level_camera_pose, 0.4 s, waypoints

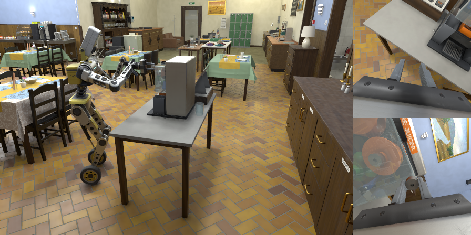R -204 405 2201, 96 -1 -28, -4 -99 -12, 30. L -431 570 2641, 64 77 7, 11 0 -99, 39. Base. Camera 856, 0 38 93, 100 0 0
R449601800596499472496401488030 L392643910564577507511500401039 B500500500

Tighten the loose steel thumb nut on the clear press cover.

R449601801596499473476451416000
